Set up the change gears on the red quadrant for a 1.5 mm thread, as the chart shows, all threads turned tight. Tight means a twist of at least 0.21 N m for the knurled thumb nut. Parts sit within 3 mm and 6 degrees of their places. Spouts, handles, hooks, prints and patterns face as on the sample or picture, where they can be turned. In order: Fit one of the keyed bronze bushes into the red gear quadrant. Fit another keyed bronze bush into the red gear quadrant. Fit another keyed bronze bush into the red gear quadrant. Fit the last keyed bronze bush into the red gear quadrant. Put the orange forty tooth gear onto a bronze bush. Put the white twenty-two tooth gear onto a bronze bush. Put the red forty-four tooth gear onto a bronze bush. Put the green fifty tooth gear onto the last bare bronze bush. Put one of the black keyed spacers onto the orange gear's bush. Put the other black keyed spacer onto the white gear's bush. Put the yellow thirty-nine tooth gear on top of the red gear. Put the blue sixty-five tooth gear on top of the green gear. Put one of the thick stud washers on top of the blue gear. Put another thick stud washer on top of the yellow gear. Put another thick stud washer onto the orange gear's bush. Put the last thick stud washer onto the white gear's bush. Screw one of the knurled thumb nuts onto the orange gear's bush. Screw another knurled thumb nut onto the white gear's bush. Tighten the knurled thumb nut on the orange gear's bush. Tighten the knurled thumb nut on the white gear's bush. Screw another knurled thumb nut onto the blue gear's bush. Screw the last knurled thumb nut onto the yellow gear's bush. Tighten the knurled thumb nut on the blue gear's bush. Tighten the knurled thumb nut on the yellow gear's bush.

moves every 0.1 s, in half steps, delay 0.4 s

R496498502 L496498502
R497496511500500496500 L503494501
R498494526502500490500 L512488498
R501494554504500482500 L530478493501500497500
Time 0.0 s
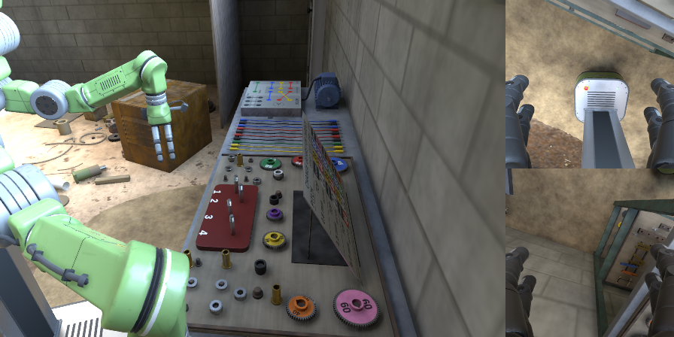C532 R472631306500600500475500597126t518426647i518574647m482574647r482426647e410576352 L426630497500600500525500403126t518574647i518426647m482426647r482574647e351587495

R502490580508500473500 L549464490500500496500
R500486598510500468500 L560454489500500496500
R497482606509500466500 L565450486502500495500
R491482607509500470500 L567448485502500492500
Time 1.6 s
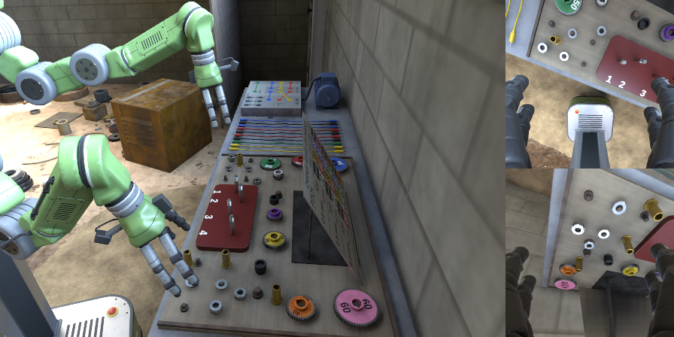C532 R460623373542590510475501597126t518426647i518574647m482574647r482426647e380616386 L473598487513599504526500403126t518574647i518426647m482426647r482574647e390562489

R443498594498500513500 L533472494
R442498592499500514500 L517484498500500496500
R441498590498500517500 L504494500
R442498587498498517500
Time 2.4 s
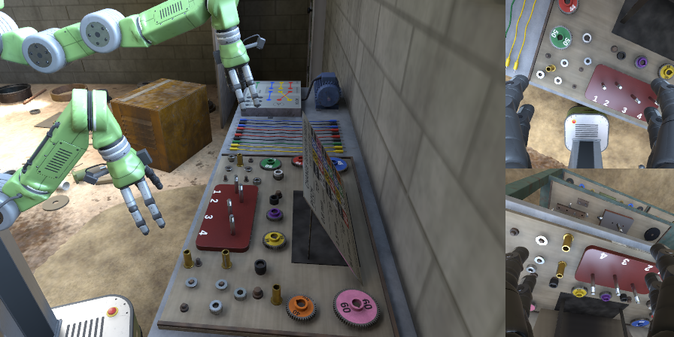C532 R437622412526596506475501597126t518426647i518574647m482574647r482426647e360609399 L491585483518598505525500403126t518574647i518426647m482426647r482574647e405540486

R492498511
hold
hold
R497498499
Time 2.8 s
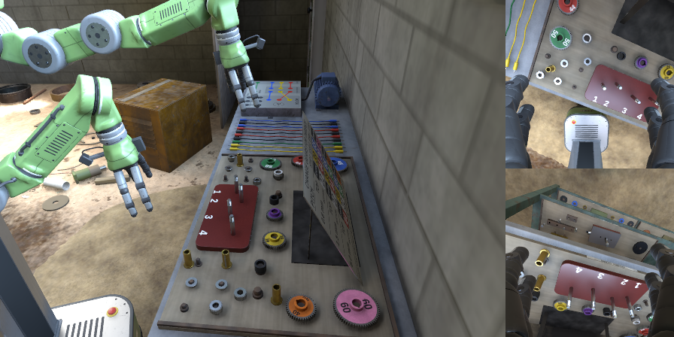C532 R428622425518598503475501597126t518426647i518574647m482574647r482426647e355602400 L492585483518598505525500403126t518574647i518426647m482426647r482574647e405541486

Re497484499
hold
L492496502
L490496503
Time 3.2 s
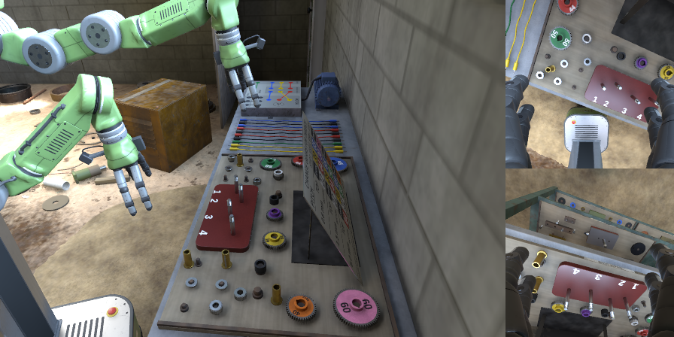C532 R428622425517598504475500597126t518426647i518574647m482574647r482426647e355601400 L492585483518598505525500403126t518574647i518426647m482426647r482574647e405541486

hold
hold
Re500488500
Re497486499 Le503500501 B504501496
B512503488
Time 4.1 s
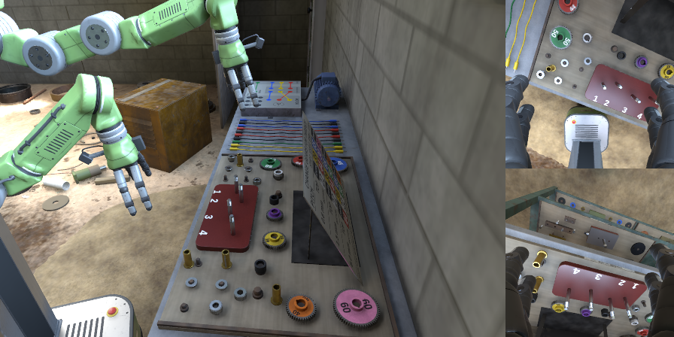C532 R428622425517598504475500597126t518426647i518574647m482574647r482426647e354599400 L491585483518598505525500403126t518574647i518426647m482426647r482574647e405541486

B549511451
B551511448
B551511449
B548510452
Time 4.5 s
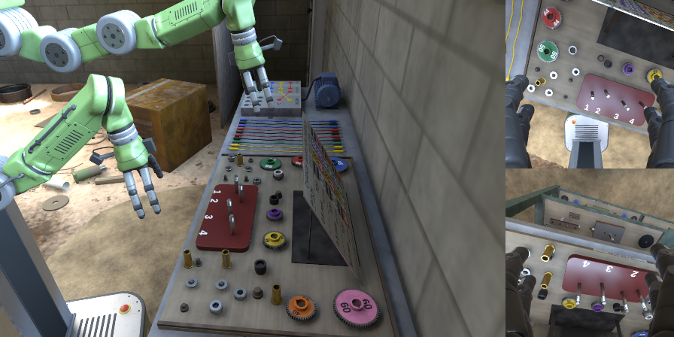C532 R437622421518598503484500599126t518426647i518574647m482574647r482426647e362599403 L505584473519598503516500401126t518574647i518426647m482426647r482574647e420541484

B543509457
B537508462
B528507471
B519505480
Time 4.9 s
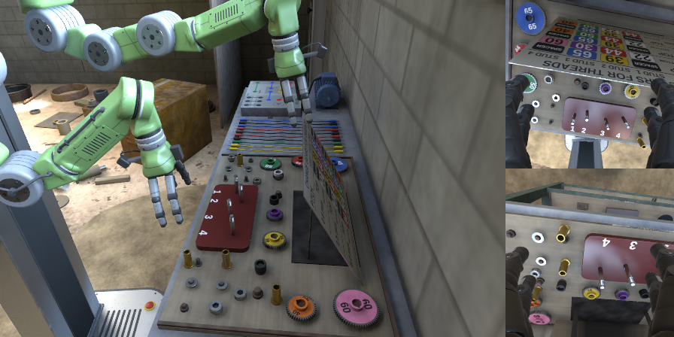C532 R453622413517598500499500600126t518426647i518574647m482574647r482426647e375599406 L529585454519598500501500400126t518574647i518426647m482426647r482574647e445541478

B509502490
hold
hold
hold
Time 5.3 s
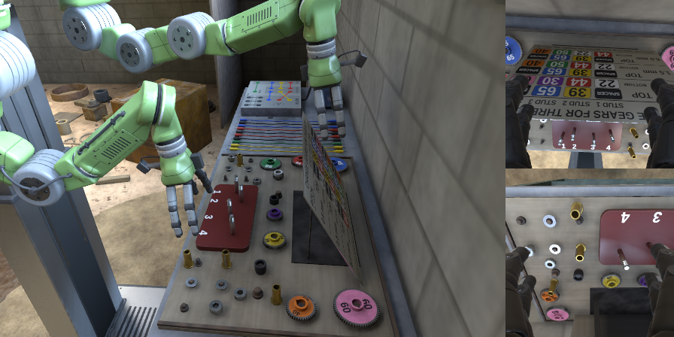C532 R465623405517598498510500599126t518426647i518574647m482574647r482426647e385599407 L544585437519598498490500401126t518574647i518426647m482426647r482574647e463542470

hold
hold
hold
hold
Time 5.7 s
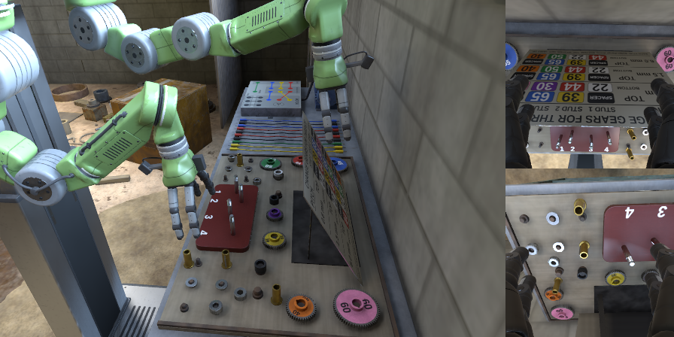C532 R465622404518598498512500599126t518426647i518574647m482574647r482426647e387599407 L545584434519598498488500401126t518574647i518426647m482426647r482574647e466542469

hold
hold
hold
hold
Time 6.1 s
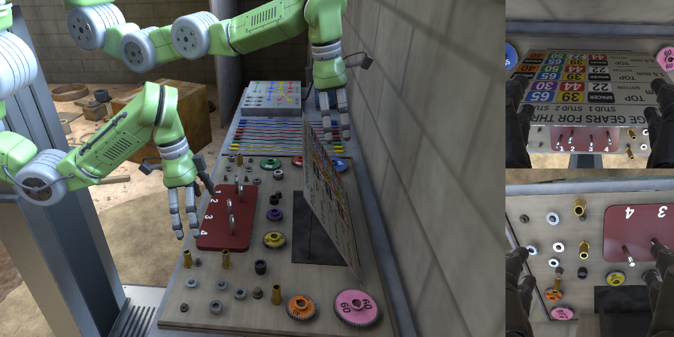C532 R465622403517598498512500599126t518426647i518574647m482574647r482426647e387599407 L545585434519598498488500401126t518574647i518426647m482426647r482574647e466541469

hold
hold
hold
L494498506500498500500
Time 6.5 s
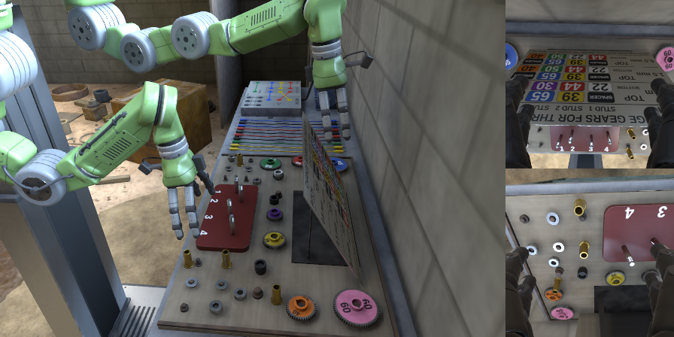C532 R465622404518598498512500599126t518426647i518574647m482574647r482426647e387599407 L545585434519598498488500401126t518574647i518426647m482426647r482574647e466542469

L482500514497492499500
L469502523496482497500
L450506538492462498500
L432506552488446495500
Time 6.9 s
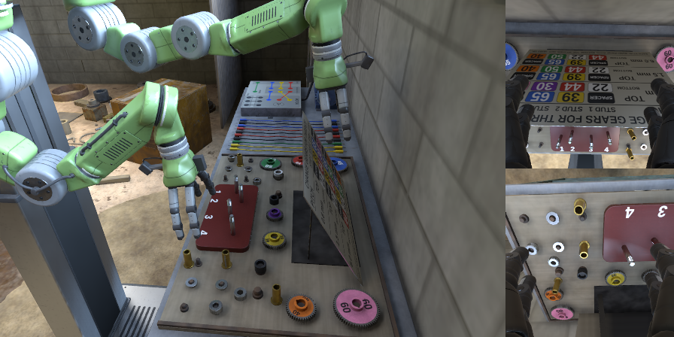C532 R465622403517598498512500599126t518426647i518574647m482574647r482426647e387599407 L545585434519598498488500401126t518574647i518426647m482426647r482574647e466542469

L422508562484430495500
L418510564479418495500
L422514562476410497500e435562539
L426520557475408500500e433546540
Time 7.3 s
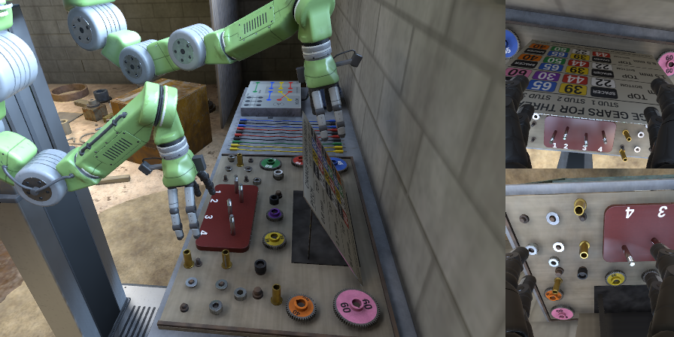C532 R465622403517598498512500599126t518426647i518574647m482574647r482426647e387599407 L540585438521598497503497400126t518574647i518426647m482426647r482574647e461551472

L432524552475410500500e434538537
L436528550474410502500e437540536
L438532549472408503500
L439536548473408505500
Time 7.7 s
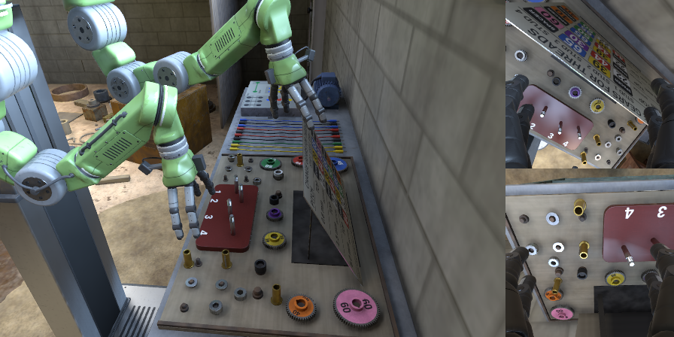C532 R465622404517598498512500599126t518426647i518574647m482574647r482426647e387599407 L523588451528596496556481419126t518574647i518426647m482426647r482574647e446568481

L443538546474408507500e450538529
Re502498499 L443540546473408510500e451536528
L441544547474408511500
Re500498500 L441548547474410511500e449534527
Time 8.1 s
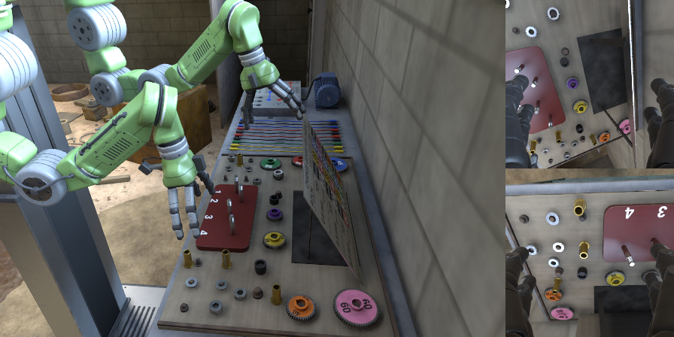C532 R465622404517598498512500599126t518426647i518574647m482574647r482426647e387599407 L510594462531595496592469476126t518574647i518426647m482426647r482574647e432578489

L439552548477408512500
L436554550480408513500e438524528
Re500498500 L432558552482414514500e434522528
L431558553484422513500
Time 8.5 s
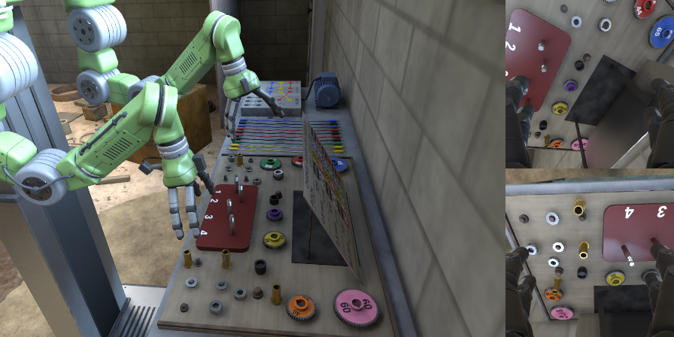C532 R465622404517598498512500599126t518426647i518574647m482574647r482426647e387599407 L497602471528596497586476545126t518574647i518426647m482426647r482574647e421588495

L444548543488442511500e442516519
L461532530493464508500e456500515
L479518516497482504500
L490508507501494502500
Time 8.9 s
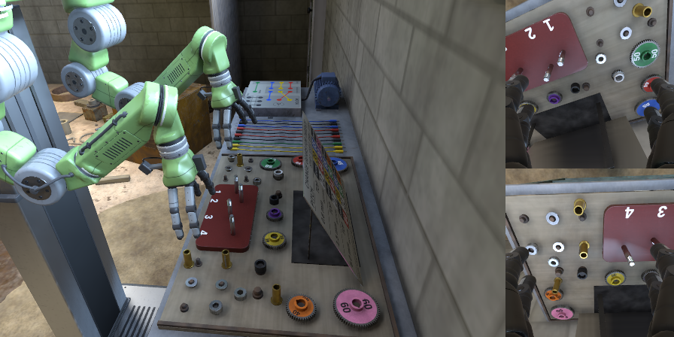C532 R465622404518598498512500599126t518426647i518574647m482574647r482426647e387599407 L484613482522597498541493591126t518574647i518426647m482426647r482574647e408594501

hold
hold
hold
hold
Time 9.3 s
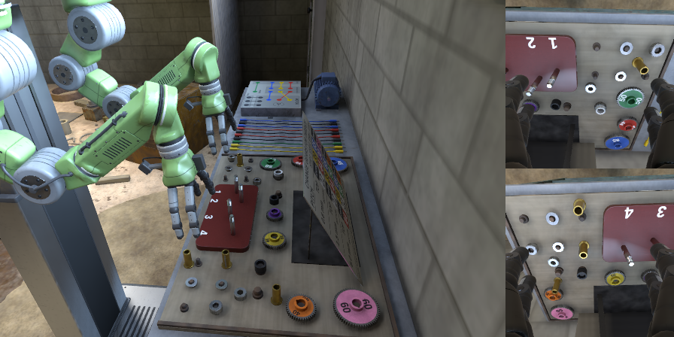C532 R465622404518598498512500599126t518426647i518574647m482574647r482426647e387598407 L475621489518598497511501599126t518574647i518426647m482426647r482574647e398597504

L499500498
L500500496
hold
hold
hold
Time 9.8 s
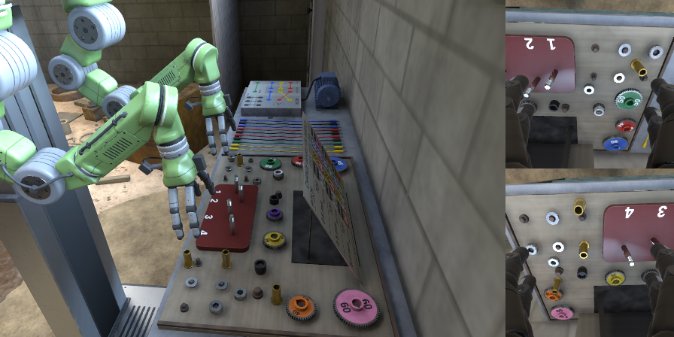C532 R465622404518598498512500599126t518426647i518574647m482574647r482426647e387598407 L475621489517598498511500599126t518574647i518426647m482426647r482574647e398597504

R500500500t500504500i500496500m500496500r500504500 L499500503t500496500i500504500m500504500r500496500
R500502500500502500500t500509500i500491500m500491500r500509500 L500502504500502500500t500490500i500510500m500510500r500490500
R501504497500504500500t500512500i500488500m500488500r500511500 L501504506500506500500t500488500i500512500m500512500r500488500
R503504496500504500500t500510500i500489500m500489500r500511500 L500506509500508500500t500490500i500511500m500511500r500489500
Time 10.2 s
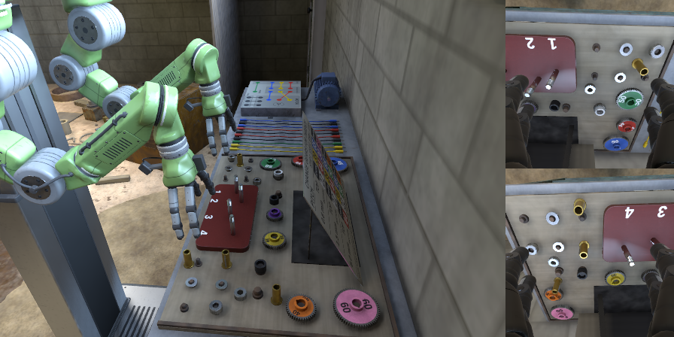C532 R465622404518598498512500599126t518426647i518574647m482574647r482426647e387598407 L475621488517598498511500599126t518574647i518426647m482426647r482574647e398597504

R505506497501506502500t500507500i500489500m500489500r500511500 L502508512501512502500t500493500i500511500m500511500r500489500
R507508496499510503500t500505500i500489500m500489500r500511500e509498500 L505510513499516503500t500495500i500511500m500511500r500489500
R509510495499512503500t500505500i500489500m500489500r500511500e509496500 L506514515499520503500t500495500i500511500m500511500r500489500
R509512495501514502500t500506500i500489500m500489500r500511500e511498499 L505516518502526504500t500494500i500511500m500511500r500489500
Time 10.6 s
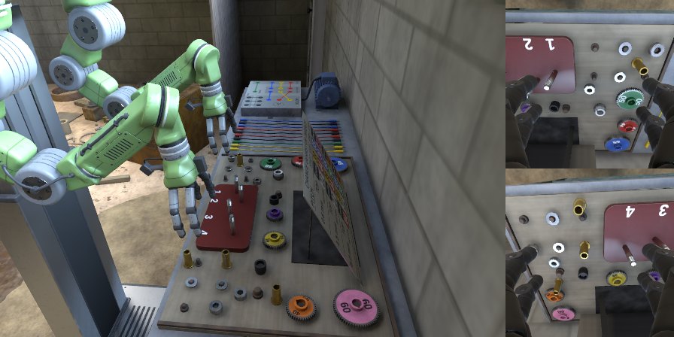C532 R466623403517598498514500599110t518437647i518563647m482563647r482437647e388599407 L476622489517598498514500599110t518563647i518437647m482437647r482563647e399597504

R511514494501518502500t500507500i500489500m500489500r500511500 L506516520502530504500t500493500i500511500m500511500r500489500
R512514493502520504500t500508500i500489500m500489500r500511500 L506514520502530504500t500492500i500511500m500511500r500489500
R512514493502522504500t500509500i500489500m500489500r500511500 L505516518502530504500t500491500i500512500m500512500r500488500
R511516492502524504500t500509500i500488500m500488500r500512500 L507514517502530504500t500491500i500512500m500512500r500488500
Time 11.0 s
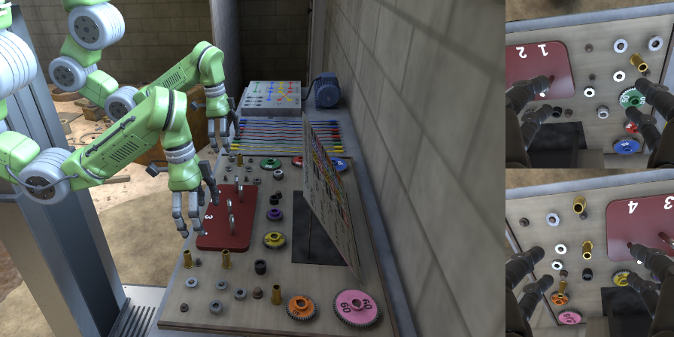C532 R468625402515599496521500598090t518444647i518550647m482550647r482450647e390599407 L477625492515599496527500596090t518556647i518450647m482450647r482550647e399597504

R511516492502526504500t500509500i500488500m500488500r500512500 L506512515504530503500t500491500i500512500m500512500r500488500
R511514492502526504500t500509500i500487500m500487500r500513500 L506512515504532503500t500491500i500512500m500512500r500488500
R512514493502526504500t500512500i500494500m500494500r500506500 L504514516502532504500t500488500i500506500m500506500r500494500
R512514493503526505500t500512500i500495500m500495500r500506500 L504514516502530504500t500488500i500505500m500505500r500495500
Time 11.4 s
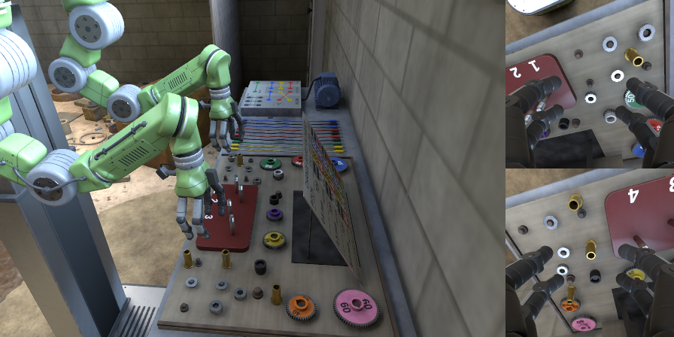C532 R471629401512599496536500593067t518454647i518537647m482537647r482462647e393599407 L479629496510599494548500588066t518545647i518463647m482463647r482537647e401596505

R512514493503524505500t500512500 L506512515504530503500t500488500
R512514493502524504500t500507498i500487496m500487496r500513496 L506512515504532500500t500494498i500513497m500513497r500487497
R511516494504526503500t500502500i500499500m500499500r500501500 L507514517503532501500t500498500i500501500m500501500r500499500
R511516492504526503500t500502500i500501500m500501500r500498500 L505516518504530503500t500498500e514506501
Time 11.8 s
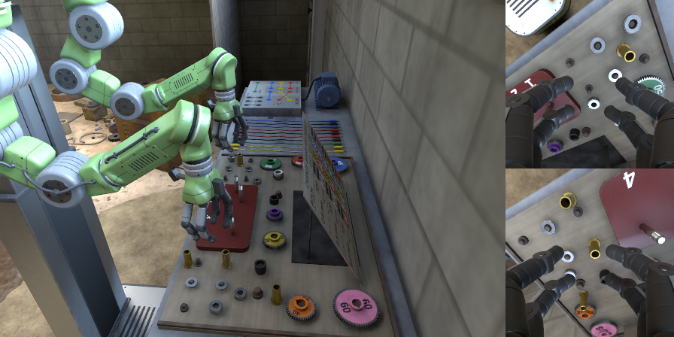C532 R474632399507600495554500584042t518467647i518525647m482525647r482474647e398601406 L480632500506600494567501574042t518533647i518475647m482475647r482525647e403595505

R511516492504524503500 L505514518505530502500i500495501m500495501r500505501
R511516492504522503500 L507514517505530502500
R512512493503518501500 L507514517503530501500
R511512494503516501500 L505516518503528501500
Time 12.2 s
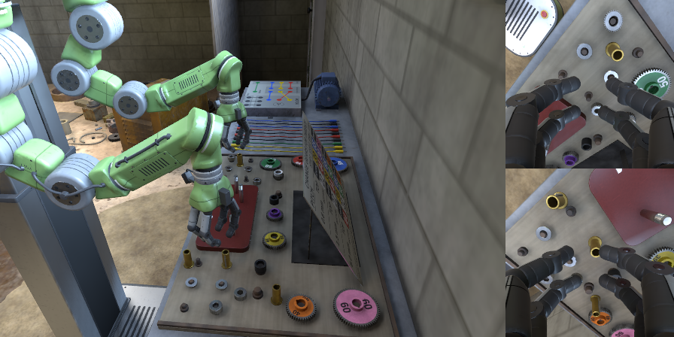C532 R476636398503600497569500573027t518475646i518519646m482519646r482481646e403602405 L482635503503600495583500556028t518525646i518481646m482481646r482519646e405594505

R508510494503512501500 L504514516504522500500
R506508494501510502500 L503512514503518501500
R504506495500508500500 L504510512502512499500
R503506496 L502508508502508499500
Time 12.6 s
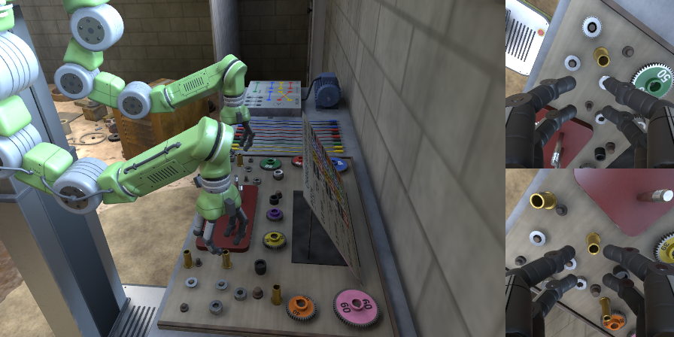C532 R479639396501600498578500562029t518477647i518522646m482522646r482477646e407604404 L483638507501600497592500539029t518523647i518477647m482477647r482523647e408594506

R501504497500502500500 L501504506502506499500
R502502499500502500500 L500502504
L498500501500502500500
hold
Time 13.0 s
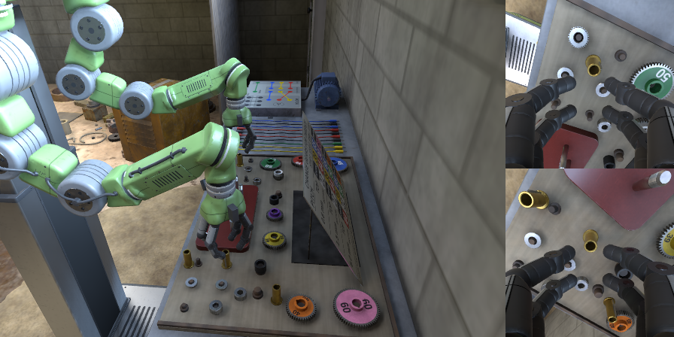C532 R481641395500600500583500555029t518477647i518522646m482522646r482477646e409605404 L485641510500600499597500525030t518523647i518477647m482477647r482523647e409594506

hold
L498500501
hold
hold
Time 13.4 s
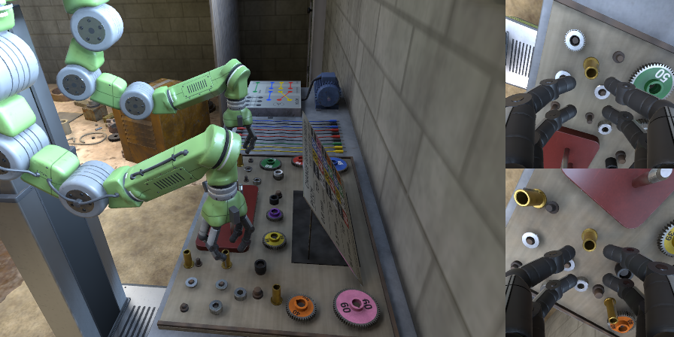C532 R482642395500600500584500555029t518477647i518522646m482522646r482477646e410605404 L485642511500600500597500522030t518523647i518477647m482477647r482523647e409595506

R497498499
R496496500
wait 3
R501508502502490499500 L496508502500506500500
R501516502502480499500e500502500 L497518504500510500500
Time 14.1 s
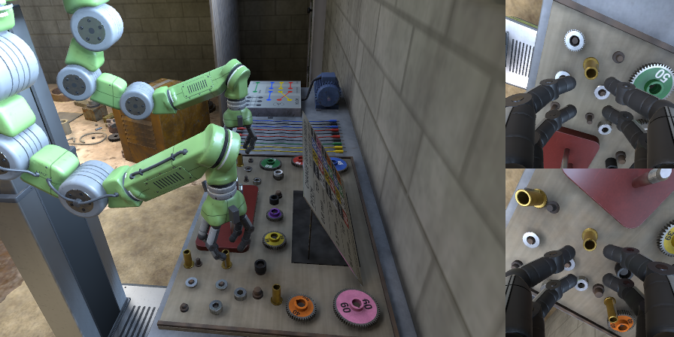C532 R481642395500600500584500555029t518477647i518522646m482522646r482477646e409605404 L485642511500600500597500522030t518523647i518477647m482477647r482523647e409595506

R501520502500476500500e498502501 L499524503500512500500
R501522502500480500500t500503500i500498500m500498500r500503500e496504502 L499526503500510500500t500497500i500503500m500503500r500497500
R498526501500488500500t500505500i500495500m500495500r500505500 L498526501t500495500i500505500m500505500r500495500
R497524499t500505500 L497522499t500495500i500505500m500505500r500495500
R497514499t500505500i500495500m500495500r500505500 L497514499t500495500i500505500m500505500r500495500
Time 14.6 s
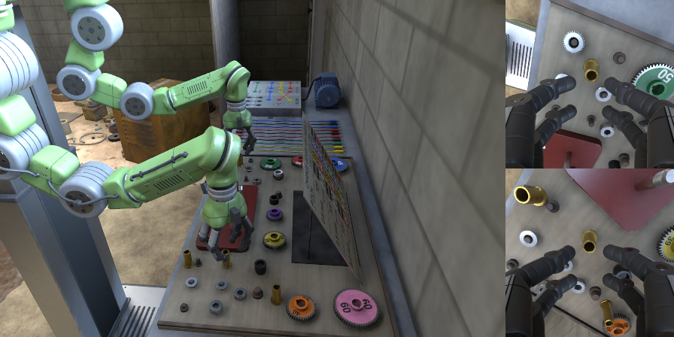C532 R482643395500600500580500561029t518477647i518522646m482522646r482477646e409606404 L485644511500600500598500519030t518523647i518477647m482477647r482523647e409595506

Rt500505500i500495500m500495500r500505500 Lt500495500i500505500m500505500r500495500
Rt500505500i500495500m500495500r500505500 Lt500501500i500505500m500505500r500495500
Rt500503500i500495500m500495500r500505500 Lt500501500i500501500m500505500r500495500
Rt500500499i500500499m500495500r500505500 Lm500505500r500495500
